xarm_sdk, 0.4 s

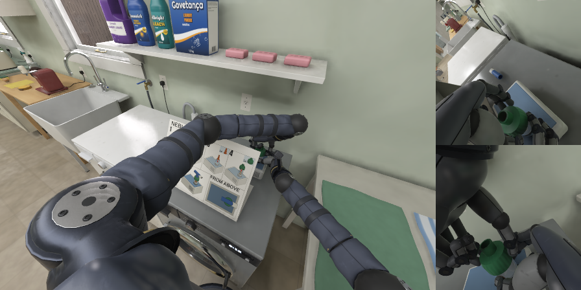R 637 252 107, 14 88 -45, 99 -16 0, 33, tips 15 21 124, 24 68 125, 6 69 125, -10 43 56, -22 42 51. L 636 258 144, 0 0 -100, -1 -100 0, 48, tips 15 -15 124, 24 -78 125, 6 -78 125, -10 -40 66, -22 -40 59. Base. Head 42 42. Camera 112 55 645, 55 50 -67, 67 -74 0
right.set_servo_cartesian([636.9, 252.4, 106.8, 179.8, -63.4, 81.0])
right.set_gripper_position(290)
right.move_thumb(15.3, 20.6, 124.3)
right.move_index(24.2, 68.2, 125.5)
right.move_middle(5.8, 68.5, 125.4)
right.move_ring(-10.3, 43.0, 56.2)
right.move_little(-21.9, 42.0, 51.1)
left.set_servo_cartesian([636.3, 258.4, 144.5, -180.0, -0.1, -0.6])
left.set_gripper_position(425)
left.move_thumb(15.1, -14.9, 124.4)
left.move_index(24.1, -77.7, 125.4)
left.move_middle(5.8, -78.2, 125.3)
left.move_ring(-9.9, -40.0, 65.7)
left.move_little(-21.6, -39.5, 59.1)
base.move(0.0, 0.0, 0.0)
head.move(41.9, 41.9)

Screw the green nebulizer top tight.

right.set_servo_cartesian([636.7, 253.0, 103.2, 180.0, -63.2, 80.8])
right.set_gripper_position(159)
right.move_thumb(14.7, 48.7, 116.2)
right.move_index(21.8, 52.6, 121.7)
right.move_middle(5.4, 55.1, 121.1)
right.move_ring(-10.6, 42.6, 55.7)
right.move_little(-21.2, 41.2, 51.9)
left.set_servo_cartesian([636.7, 259.4, 144.5, -179.9, -0.1, -5.5])
left.set_gripper_position(254)
left.move_thumb(15.2, -17.6, 124.4)
left.move_index(24.2, -74.6, 125.5)
left.move_middle(6.0, -74.9, 125.5)
left.move_ring(-10.0, -39.9, 65.7)
left.move_little(-21.4, -39.6, 58.4)
